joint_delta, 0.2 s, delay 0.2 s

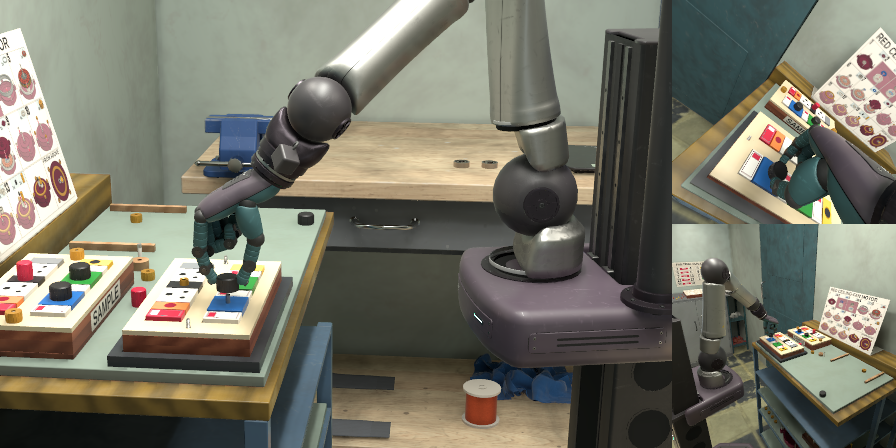R joints 8 10 34 116 -50 35 73, 490 126 102, 0 0 -100, 98 -21 0, 12, tips 16 29 124, 15 65 125, 7 45 63, -10 43 56, -22 41 51. Torso joints 623. Base. Camera 509 1387 547, -12 -95 -29, -99 12 0

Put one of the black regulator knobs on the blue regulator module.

R502499499501502498496488t501514496i502486496m500500500r500500500l501499501 B500500500
